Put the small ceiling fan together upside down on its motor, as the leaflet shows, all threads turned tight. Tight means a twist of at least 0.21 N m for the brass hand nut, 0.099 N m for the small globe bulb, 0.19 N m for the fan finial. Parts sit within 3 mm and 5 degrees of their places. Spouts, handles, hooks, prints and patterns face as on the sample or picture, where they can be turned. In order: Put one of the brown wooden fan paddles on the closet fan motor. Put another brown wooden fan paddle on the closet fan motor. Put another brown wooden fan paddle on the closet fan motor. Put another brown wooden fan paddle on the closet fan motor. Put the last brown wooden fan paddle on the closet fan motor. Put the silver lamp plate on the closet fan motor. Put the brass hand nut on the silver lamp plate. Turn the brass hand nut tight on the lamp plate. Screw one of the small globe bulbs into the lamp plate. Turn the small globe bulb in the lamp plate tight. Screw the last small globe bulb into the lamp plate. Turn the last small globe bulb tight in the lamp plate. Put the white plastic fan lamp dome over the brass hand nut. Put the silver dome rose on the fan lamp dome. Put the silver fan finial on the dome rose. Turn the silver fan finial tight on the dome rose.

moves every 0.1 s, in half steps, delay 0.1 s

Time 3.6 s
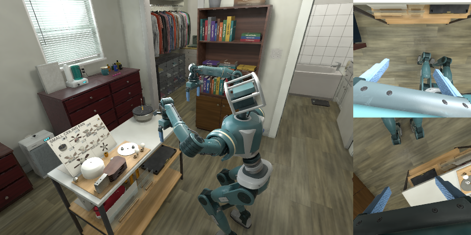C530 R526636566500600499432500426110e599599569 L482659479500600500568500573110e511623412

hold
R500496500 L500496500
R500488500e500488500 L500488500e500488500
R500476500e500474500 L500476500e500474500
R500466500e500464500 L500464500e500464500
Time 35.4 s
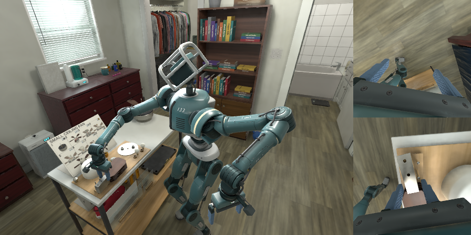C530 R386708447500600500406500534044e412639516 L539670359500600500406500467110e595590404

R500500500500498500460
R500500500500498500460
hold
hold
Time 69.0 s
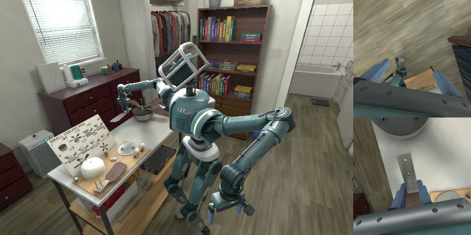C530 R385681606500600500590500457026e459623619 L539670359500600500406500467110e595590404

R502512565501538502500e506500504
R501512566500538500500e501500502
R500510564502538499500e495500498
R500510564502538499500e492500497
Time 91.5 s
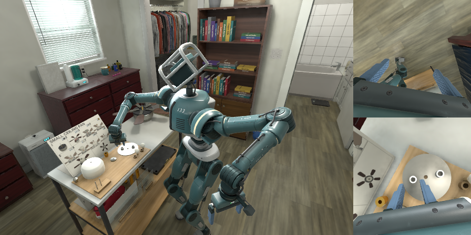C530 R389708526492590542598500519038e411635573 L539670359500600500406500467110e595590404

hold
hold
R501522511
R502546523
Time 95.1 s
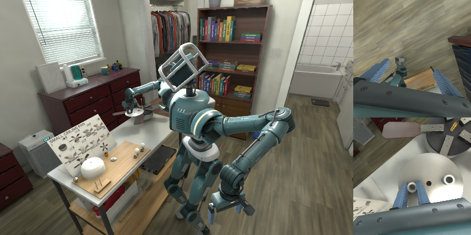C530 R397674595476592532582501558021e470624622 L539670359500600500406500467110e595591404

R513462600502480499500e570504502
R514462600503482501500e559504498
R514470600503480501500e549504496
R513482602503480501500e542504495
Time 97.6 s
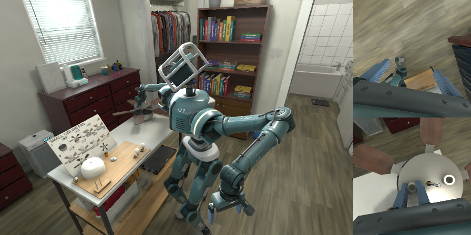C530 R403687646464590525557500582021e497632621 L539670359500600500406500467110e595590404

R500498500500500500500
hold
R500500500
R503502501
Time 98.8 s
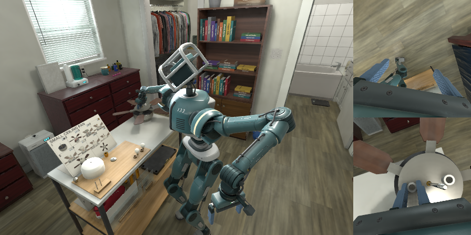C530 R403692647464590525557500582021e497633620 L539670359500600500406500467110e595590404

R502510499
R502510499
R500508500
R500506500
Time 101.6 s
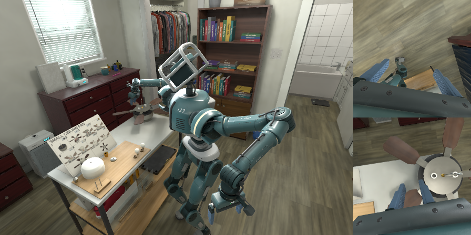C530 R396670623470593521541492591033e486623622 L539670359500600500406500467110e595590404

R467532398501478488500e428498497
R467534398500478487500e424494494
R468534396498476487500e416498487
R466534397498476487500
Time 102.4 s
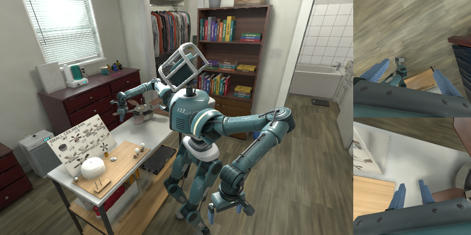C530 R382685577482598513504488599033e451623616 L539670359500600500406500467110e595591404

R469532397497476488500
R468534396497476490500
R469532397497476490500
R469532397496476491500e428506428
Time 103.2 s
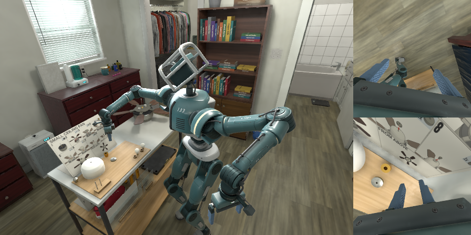C530 R368699532495600504466495594033e417628587 L539670359500600500406500467110e595590404

R475524421497480493500
R484518443498486496500
R492510473497494499500
R497502493
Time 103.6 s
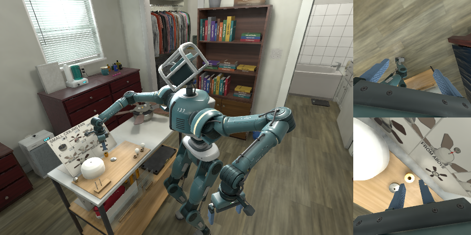C530 R363705514500600501452499588033e409632570 L539670359500600500406500467110e595590404

hold
hold
R500506500500492500517
R503516501500482500500
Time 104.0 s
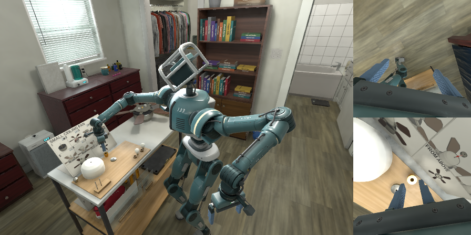C530 R363705513500600500452500588033e409632569 L539670359500600500406500467110e595590404

R505526502500474500500
R506534499500470500500
R504542500500478500500
R502544499500490500500
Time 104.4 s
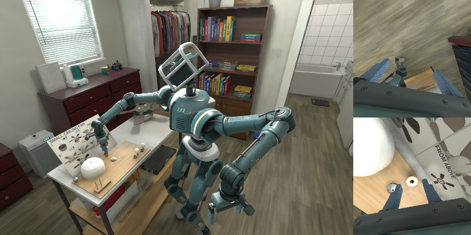C530 R363711513500600500437500578050e409634569 L539670359500600500406500467110e595590404

R501530502
hold
hold
hold
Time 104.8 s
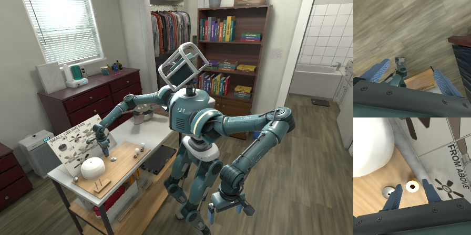C530 R364717513500600500434500575050e409637568 L539670359500600500406500467110e595590404

R500500500501500502460
R500500500500500500460
R500500500500500500460
R500500500500500500465
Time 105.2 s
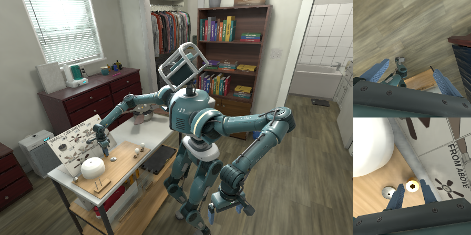C530 R364717513500600500434500575035e409637568 L539670359500600500406500467110e595590404

hold
hold
hold
hold
R500478500
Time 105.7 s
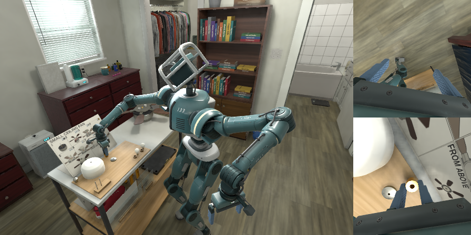C530 R364717513500600500434500575029e409637568 L539670359500600500406500467110e595590404

R501454506500498500500
R510444535500490500500
R521446567500480500500
R526452587500476500500
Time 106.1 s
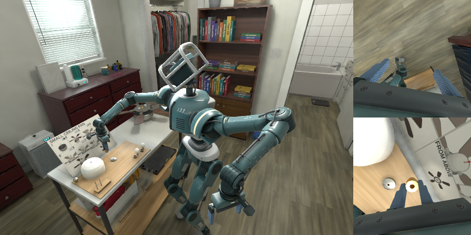C530 R365707519500600500430500571029e410633573 L539670359500600500406500467110e595590404

R530460594501474497500
R531466596501472497500
R531466598500472500500
R531466596500472500500
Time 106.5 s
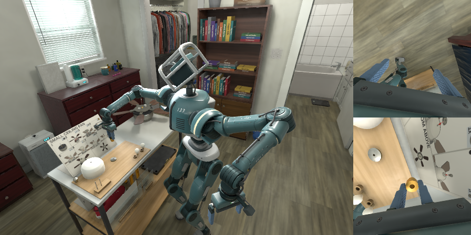C530 R372699540500600500417500555029e420628591 L539670359500600500406500467110e595590404

R531466598501472497500
R531466596501472497500
R531466596500472500500
R531466598502472499500
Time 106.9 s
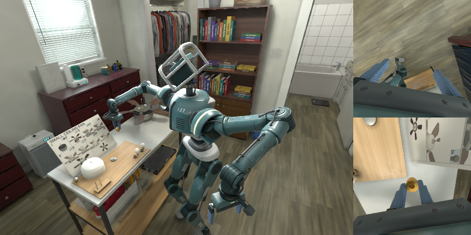C530 R378691561500600500407500536029e435625606 L539670359500600500406500467110e595590404

R531466598502472499500
R531466596501472497500e568498536
R531466596499472498500e566504531
R531466598500474500500e563502525
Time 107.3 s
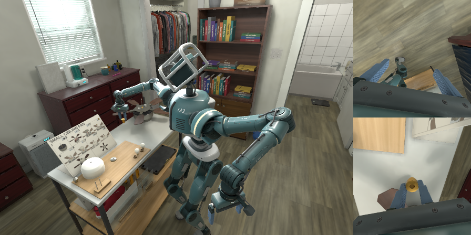C530 R385683583500600500401500515029e450623616 L539670359500600500406500467110e595591404

R531466598502472499500e559498521
R531466596501472497500e552500515
R531466598499472498500e548502512
R531466598500472500500e543502511
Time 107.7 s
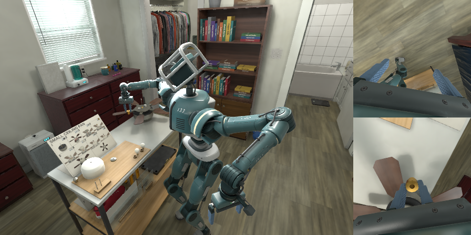C530 R392676605500600499400500494029e464623620 L539670359500600500406500467110e595590404

R531466596502472499500
R531466596502472499500
R531466596502472499500
R532466595500472500500
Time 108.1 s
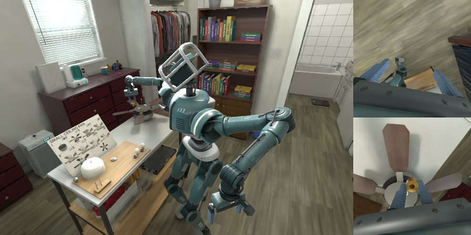C530 R399668626500600500404500473029e472623622 L539670359500600500406500467110e595590404

R533466597500472500500e512498501
R531472596502472499500e496498500
R528480591502472499500e491494500
R522492574502478499500
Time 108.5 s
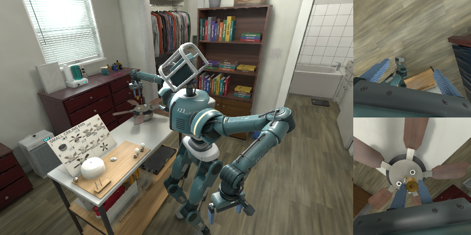C530 R406661648500600500412500453029e475622622 L539670359500600500406500467110e595591404

R516502552500484500500
R508504527
hold
hold
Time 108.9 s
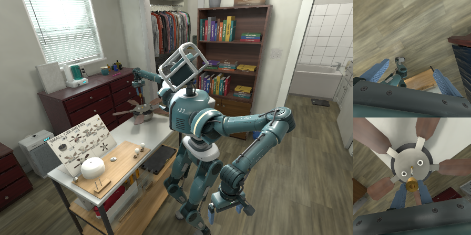C530 R409661657500600499417499445029e473621622 L539670359500600500406500467110e595590404

hold
R503498492
R508500485
R507508488e516494501
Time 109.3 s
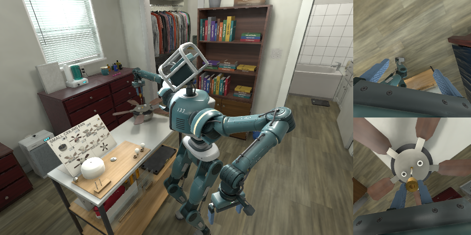C530 R409661656500600500417500445029e474621622 L539670359500600500406500467110e595590404

R503514492500498500500e513488500
R501518497
R500524500500500500500
R500536500
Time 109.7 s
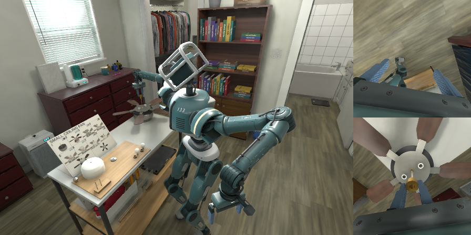C530 R410665655500600500417500444029e477619622 L539670359500600500406500467110e595590404

R500548500
R500560500
R500562500
R500556500e501516502
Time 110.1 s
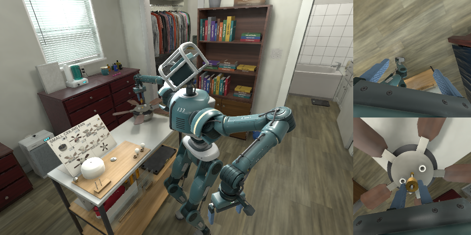C530 R410676655500600500417500445029e477621622 L539670359500600500406500467110e595590404

R500546500e500514500
R500526500e499512498
Re500504500
hold
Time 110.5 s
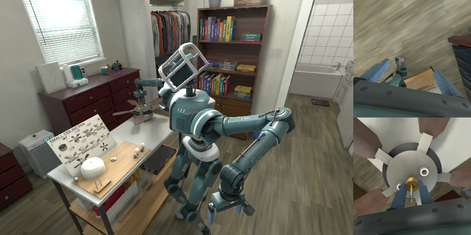C530 R410685655500600500417500445029e477624622 L539670359500600500406500467110e595591404

hold
R500500500
R500504500
R500506500
R500508500
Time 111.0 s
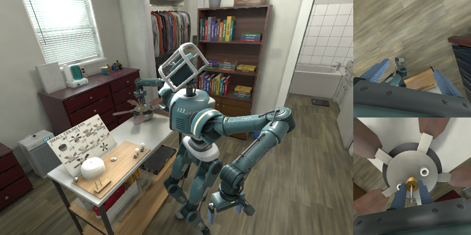C530 R410685655500600500417500445029e477624622 L539670359500600500406500467110e595591404

R500510500
R500510500
R500512500
R500508500
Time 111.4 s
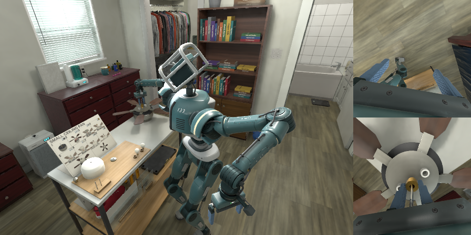C530 R410687655500600500417500445029e477624622 L539670359500600500406500467110e595591404

R500504500
hold
hold
R498500501502518499500
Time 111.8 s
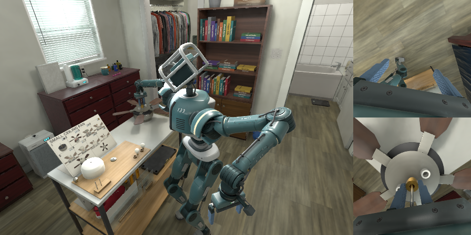C530 R410688655500600499417500445029e477625622 L539670359500600500406500467110e595591404

R498500501502554499500
R498502501503580501500
R498502501503588501500
R498502501503592501500
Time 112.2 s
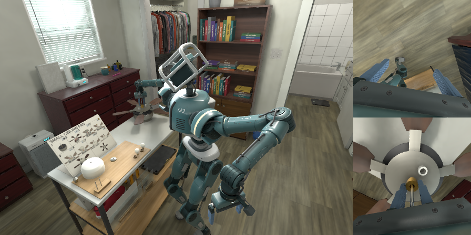C530 R410688654500600500403500477029e477624622 L539670359500600500406500467110e595591404

R498502501503592501500
R498502501501590502500
R498502501501590502500
R498502501503592501500
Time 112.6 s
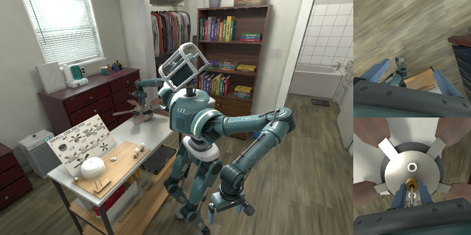C530 R410688654500600499411500545029e476622622 L539670359500600500406500467110e595591404

R498502501503592501500
R498502501503590501500
R498502501503592501500
R498502501503592501500
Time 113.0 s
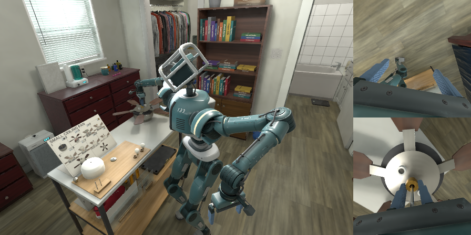C530 R410688654501600499460501592029e476620622 L539670359500600500406500467110e595591404

R498502501503590501500
R498502501503590501500
R498502501504592500500
R498502501504592500500
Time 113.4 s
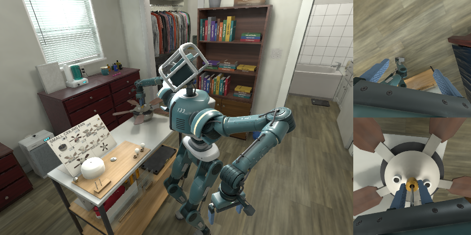C530 R410688654500600498528501596029e475618622 L539670359500600500406500467110e595591404

R498502501504592500500
R498502501504590500500
R498500501504590500500
R498502501502590499500
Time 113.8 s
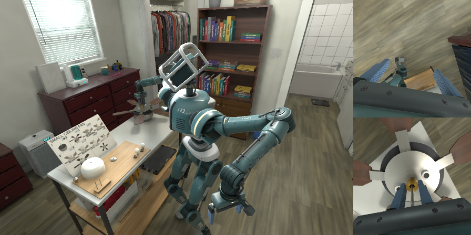C530 R410688654500600499583501555029e475615622 L539670359500600500406500467110e595591404

R498502501502592499500
R498502501502592499500
R498502501502590499500
R498502501503592501500
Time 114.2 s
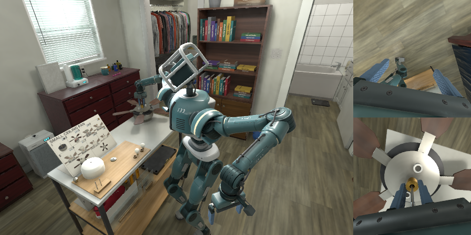C530 R410688654500600499599500489029e474612621 L539670359500600500406500467110e595591404

R498502501503592501500
R498502501503592501500
R498502501501592502500
R498502501501590502500
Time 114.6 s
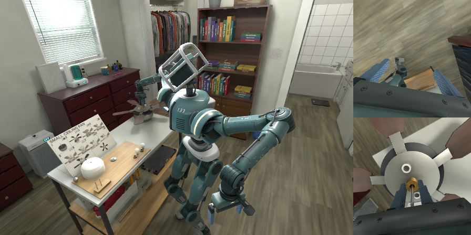C530 R410689654500600500569500428029e472609620 L539670359500600500406500467110e595591404

R498502501503590501500
R496500502503592501500
R496500502503580501500
R498500501503546501500
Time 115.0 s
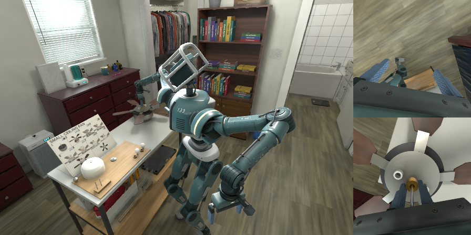C530 R410689654501600499507499400029e470606619 L539670359500600500406500467110e595591404

hold
hold
R498500501503452501510e509508505
R498500501503406501500
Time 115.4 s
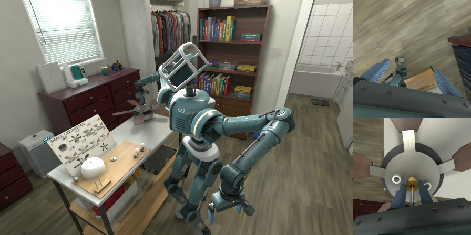C530 R410689654501600499486499401029e469605619 L539670359500600500406500467110e595591404

R498502501502390499500
R501500502502390499500e509514505
R501500502500392500500
R501500502499390498500
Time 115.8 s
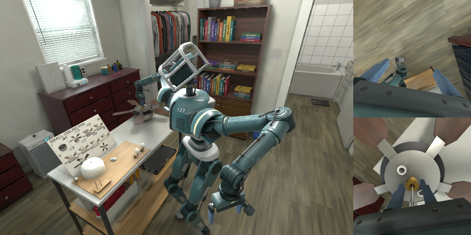C530 R410689654500600500559500419039e471608620 L539670359500600500406500467110e595590404

R500500500499390498500e504512503
R499500498499390498500
R503500501500392500500
R501500502500392500500e508512503
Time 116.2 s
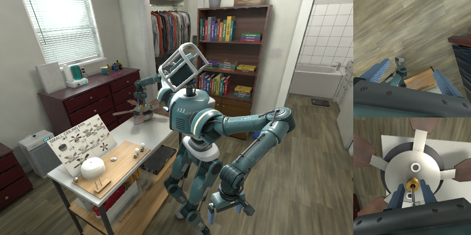C530 R410689654500600500599500490039e472610621 L539670359500600500406500467110e595591404

R500500500499390498500
R500500500499390498500
R500500500500390500500e508512503
R500500500500390500500
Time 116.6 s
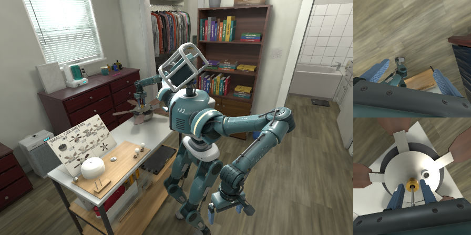C530 R410689655500600500575500567039e473612621 L539670359500600500406500467110e595591404

R500500500499390498500
R500500500499390498500e501510502
R500500500499392498500
R501500502499390498500
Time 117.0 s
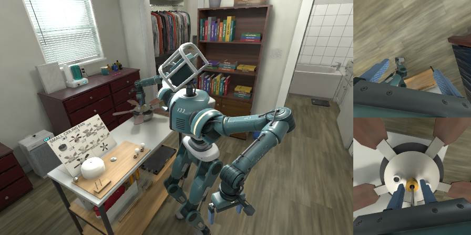C530 R410689654500600500501500600039e474615622 L539670359500600500406500467110e595590404

R500502500499390498500e503510501
R499502498500390500500
R500500500498390501500
R501498502499392498500e504510500
